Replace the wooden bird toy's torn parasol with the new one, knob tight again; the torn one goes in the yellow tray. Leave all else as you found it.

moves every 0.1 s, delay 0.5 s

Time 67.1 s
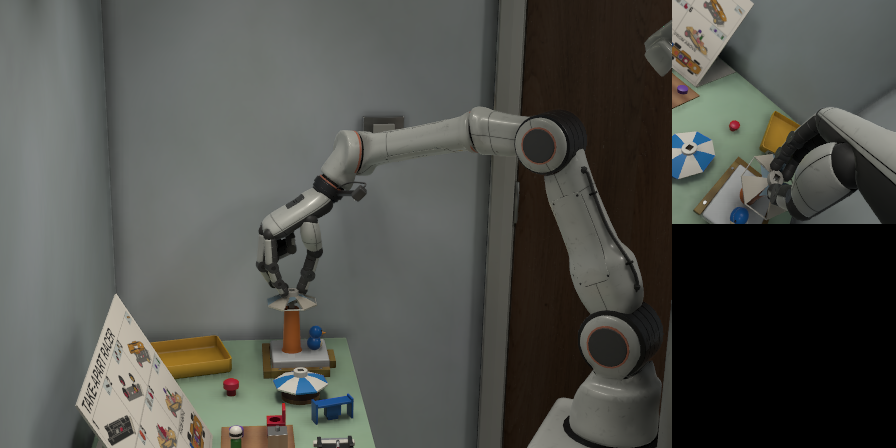C515 R479662732500600500402500481015t521542677i534580678m509576678r485560580l469559572e594582684

R459498496505500512500
R453507496505500512500i498490497m500496498r500501499
R451511496503500510500
R452515496501500505500
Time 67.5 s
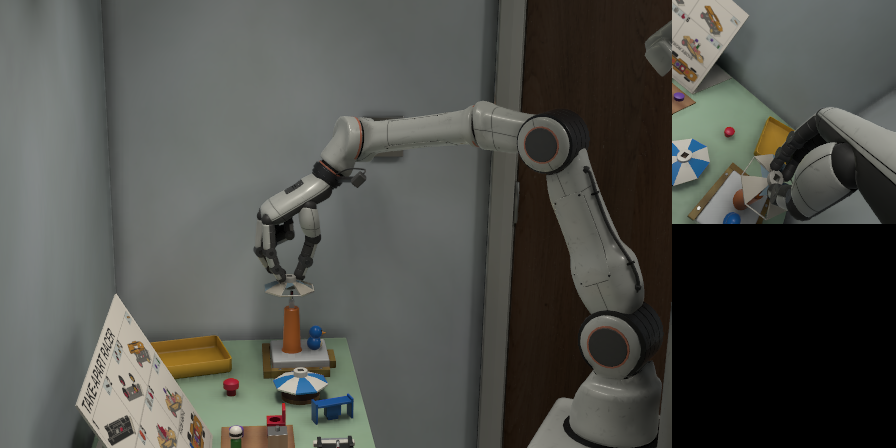C515 R477655732497600501402498481015t521542677i534580678m509576678r485560580l469559572e594582683

R452518497499500501500
R457521498498500497500
R460522498497500494500
R466522499497500494500
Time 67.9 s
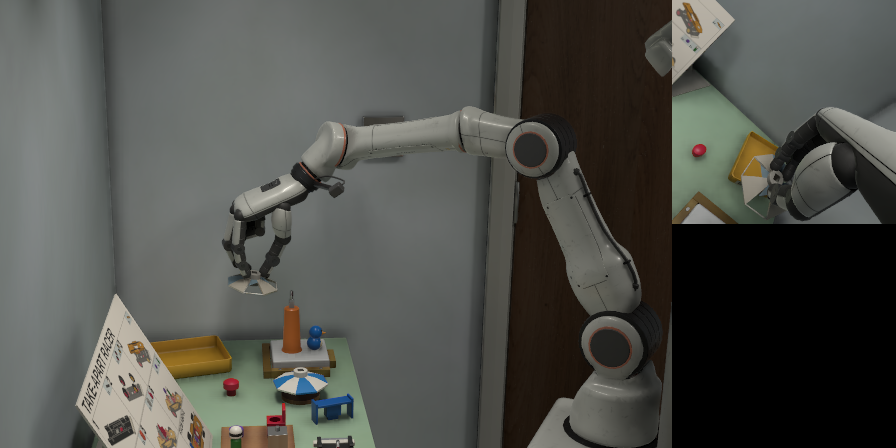C515 R456656730482598508403484481015t521542677i535579679m509576678r486561579l469559572e586585685

R473521499498500494500
R478521499498500494500
R482525499498501495500
R485530500498501496500
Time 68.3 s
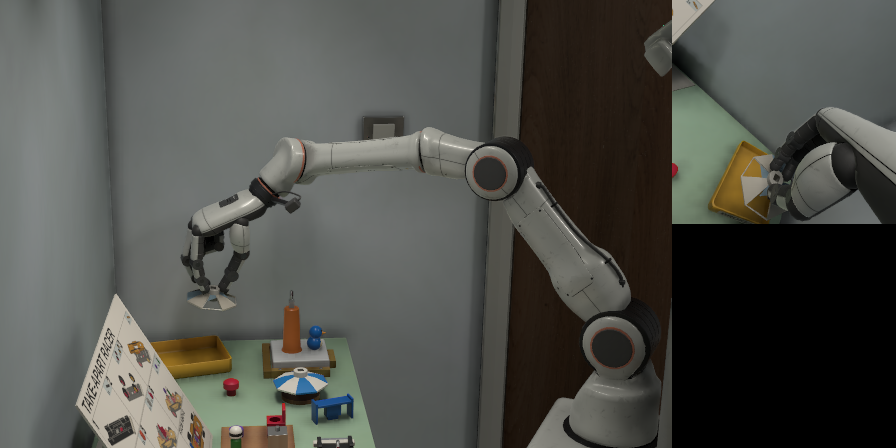C515 R437664729488599504403489481015t521542677i535579679m509576678r486561579l469559572e568600691

R490528500499500498500
R496522500
R500511500
Rt502515496i497490496m500497499
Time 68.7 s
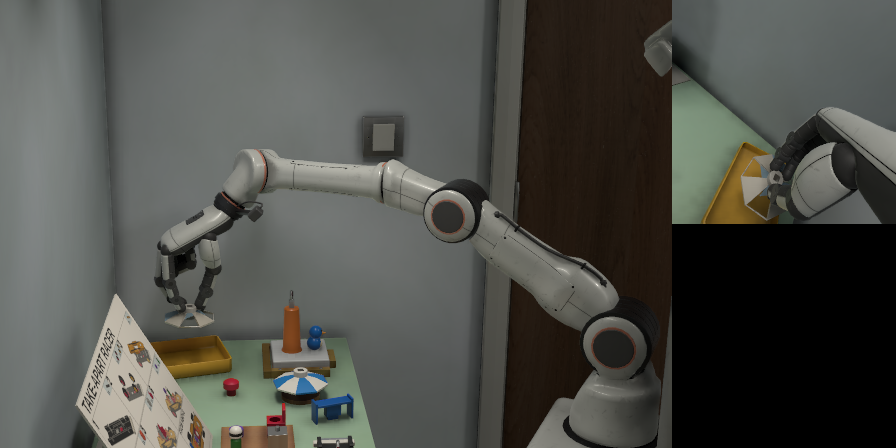C515 R427675729498600501402498481015t521542677i535579679m509576678r486561579l469559572e553621696

R501499501500500500500
hold
hold
R505508499
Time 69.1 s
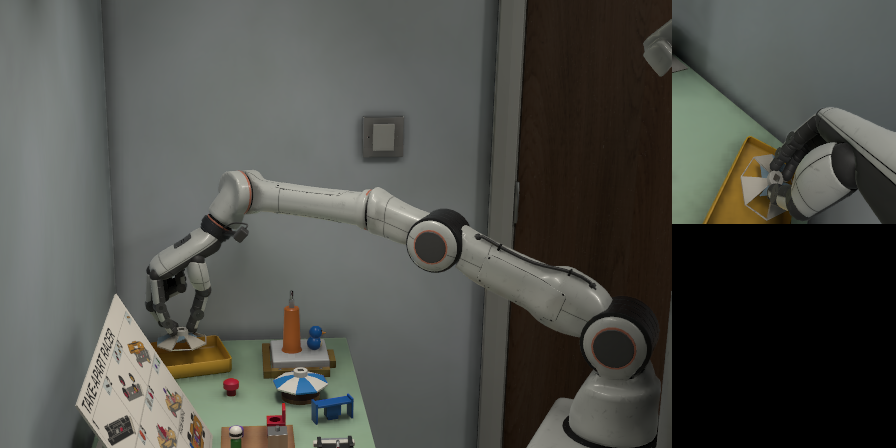C515 R424684729500600500402500481015t521542677i535579679m509576678r486561579l469559572e549630697

R508516498
R507520499
R503518500
R501515500
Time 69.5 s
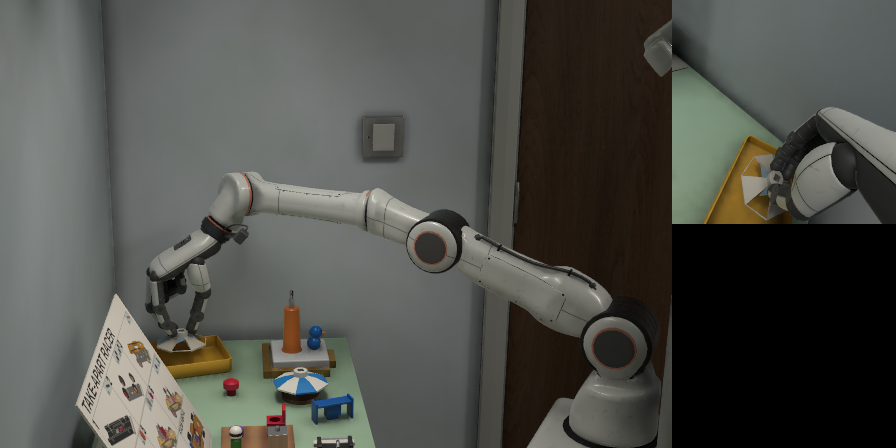C515 R424684729500600500402500481015t521542677i534580678m509577678r486561579l469559572e549631697

R501510499
R501504499
hold
hold
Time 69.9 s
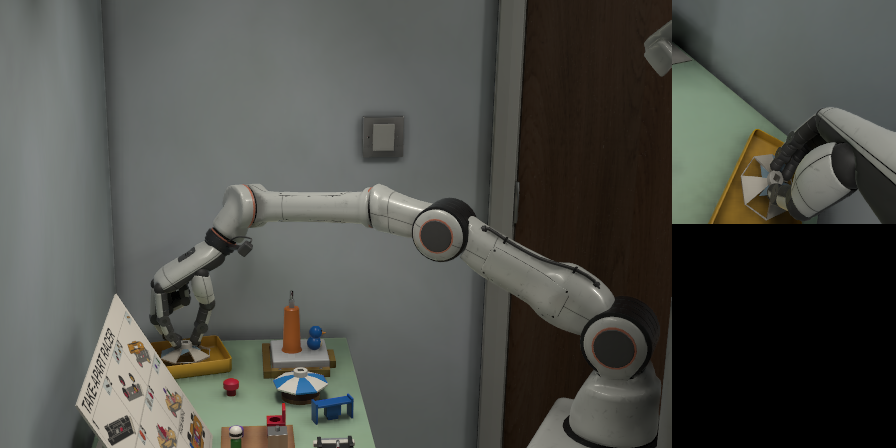C515 R426692729500600500402500481015t521542677i534580678m509577678r486561579l469559572e551625696

R501499500500502500500t501507498i499495498m500498499
R501499500500503500500t500501500i500499500m500499500
Rt500499500i500501500m500501500
Rt500499500i500502500m500502500
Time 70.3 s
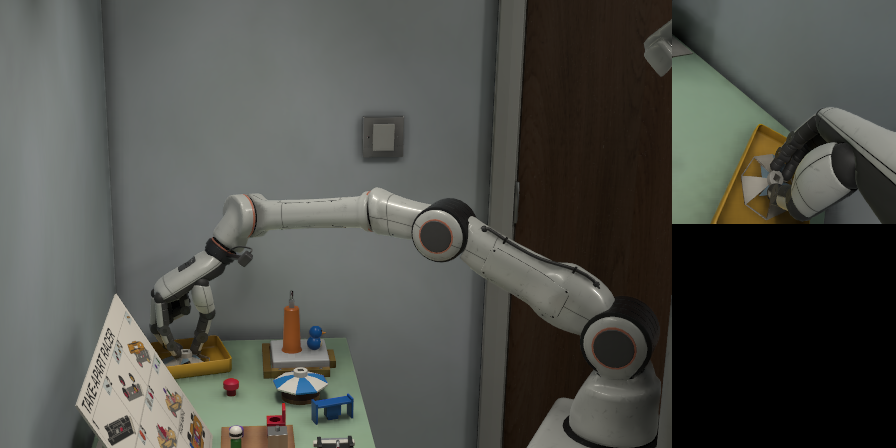C515 R426695728500600500402500481015t521542677i534579678m509577678r486561579l469559572e551625696

R502497500t500498500i500502500m500503500
R502494500t500498500i500503500m500504500
R501486501t500493500i499512500m500513500r500498505l501498504
R502478500t500490500i499516500m500518500l500498504
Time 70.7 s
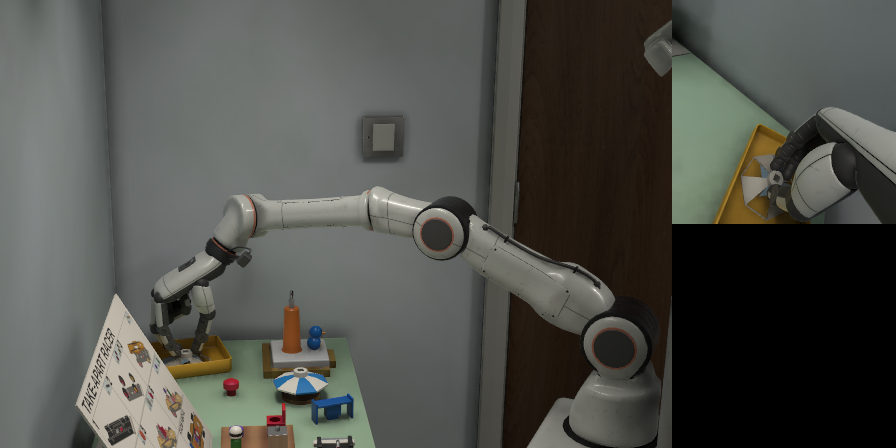C515 R426695728500600500401500484018t521540677i534581679m509577678r486561579l469559572e551624696

R507469497501500503500t500493500r500496506l501497508
R513465493502500506500t500499500r500499507l500499505
R518470490502500507500t501503500r500499506l501500505
R521480488502500508500t501504500r500500506l501500502
R524487487503500509500t500503500r500500503l501500502
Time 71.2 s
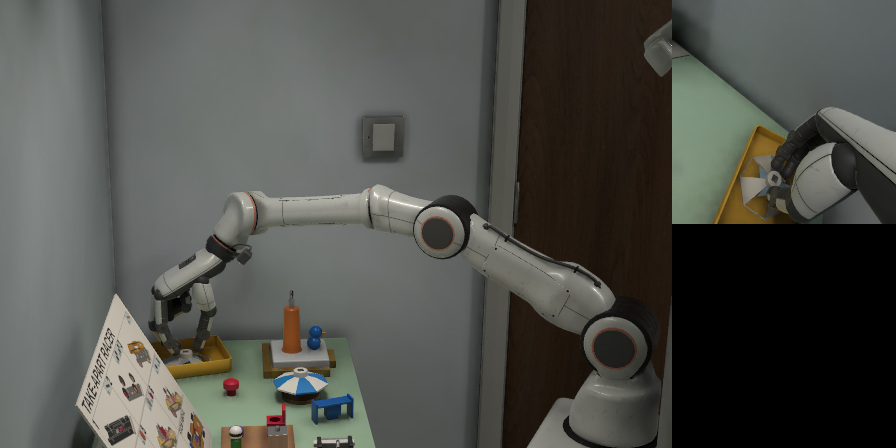C515 R426692728500600500401500484031t521535677i534589679m509587678r486559582l469558574e552623695

R529488485503499509500r500500503l500500502
R533491482502499509500l500500502
R537494480502500508500
R544497476502500507500l501499501
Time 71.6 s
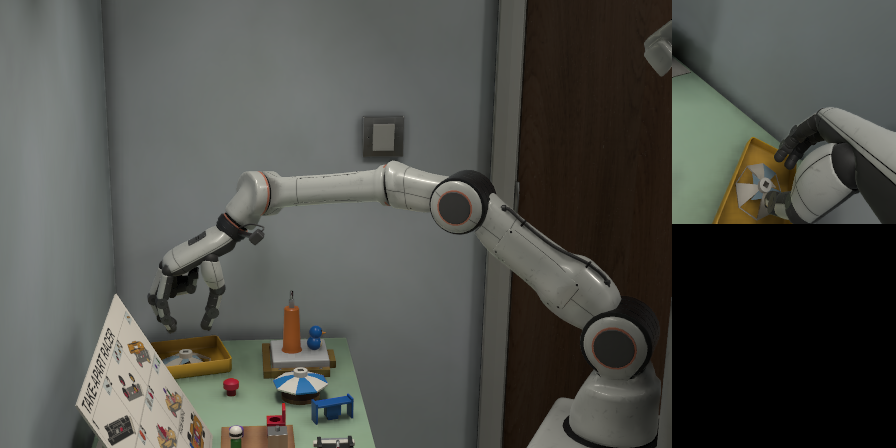C515 R430680726493600502402493484045t521532677i533598679m509598678r486557589l469556581e560609692

R549499472500499503500
R549503472498499498500
R546505473497499493500
R545507473496498488500
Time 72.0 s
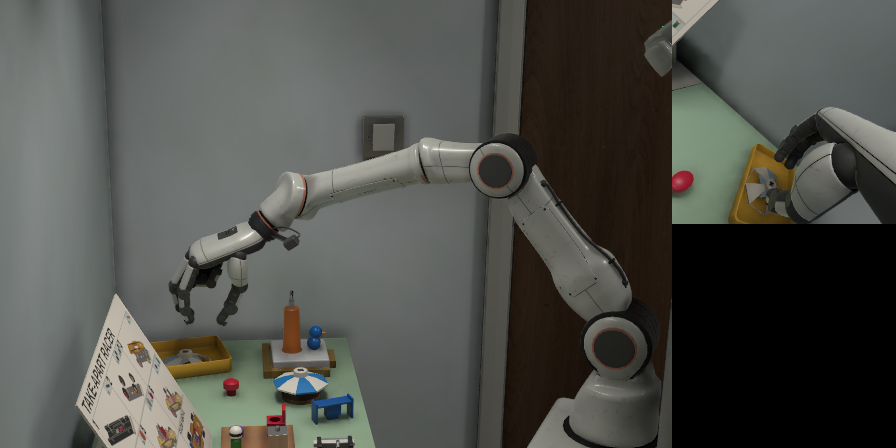C515 R442674719477597507404478482042t521535677i533598679m509598678r486557594l469556584e581588682

R543507473495498484500
R539508475495499483500
R532507481496499485500
R523505487497499489500
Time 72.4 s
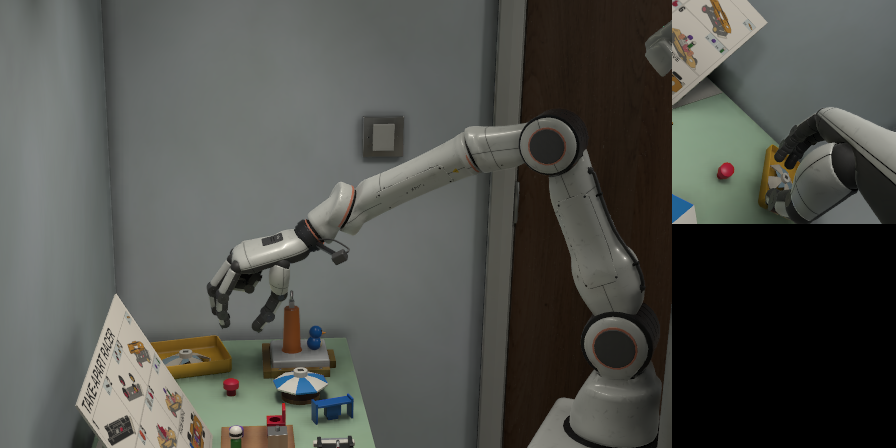C515 R462674707473596508405474482042t521535677i533598679m509598678r486557594l470555584e598578674

R513503493498500493500
R505502497499500496500
R501500499
hold
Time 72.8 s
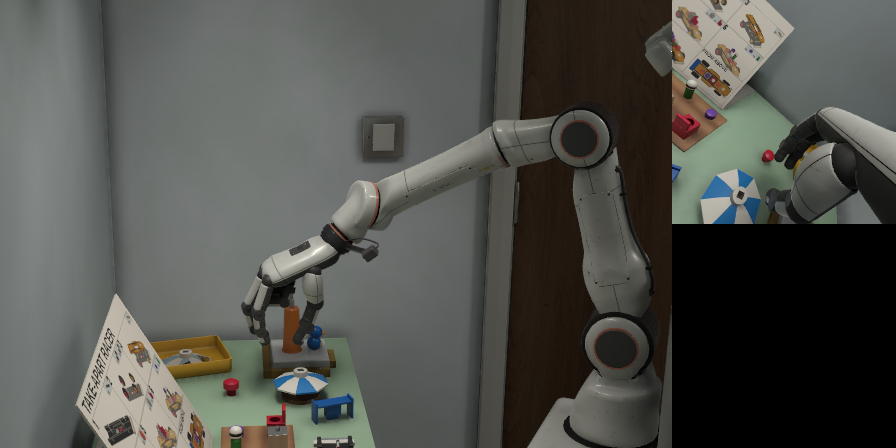C515 R479677697489599503402490482042t521535677i533598679m509598678r486557594l470555584e605576670

hold
R500504499
R499512497
R498519497
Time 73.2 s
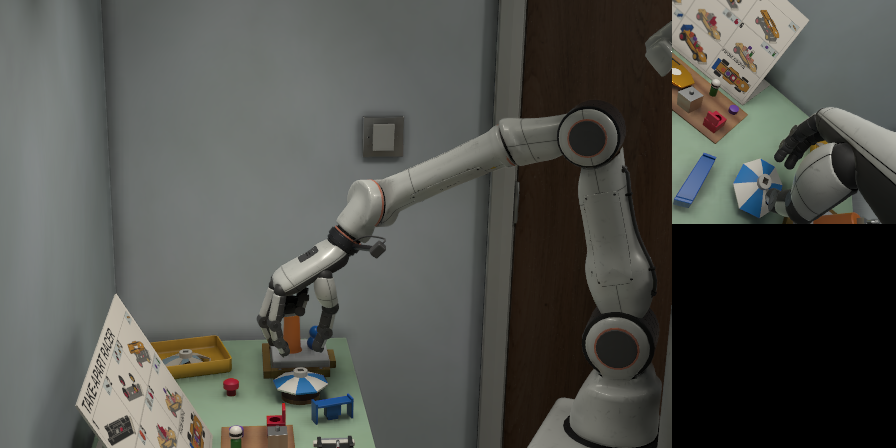C515 R486679693499600500402499481042t521535677i533598679m509598678r486557594l470555584e606576669

R499521499
R500517500500500500500
R501512500
R501506500
